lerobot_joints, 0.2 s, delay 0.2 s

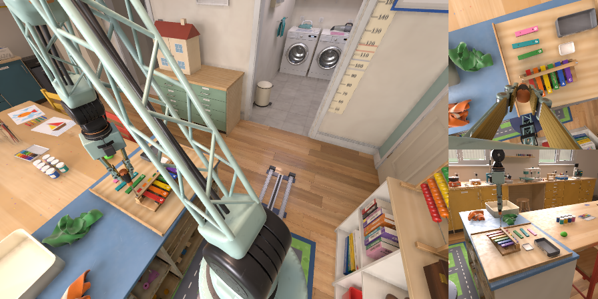R joints 11 33 123 0 23 -167, 643 -116 1008, 0 0 -100, -40 -92 0, 31. Torso joints 214. Camera 16 136 1648, 32 -65 -69, -90 -44 0
{"j1.pos": 10.7, "j2.pos": 33.4, "j3.pos": 123.2, "j4.pos": 0.0, "j5.pos": 23.4, "j6.pos": -167.2, "grip.pos": 18, "t1.pos": 214.1}

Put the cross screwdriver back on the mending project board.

{"j1.pos": 10.9, "j2.pos": 32.5, "j3.pos": 123.0, "j4.pos": -0.1, "j5.pos": 24.4, "j6.pos": -166.3, "grip.pos": 0, "t1.pos": 214.0}
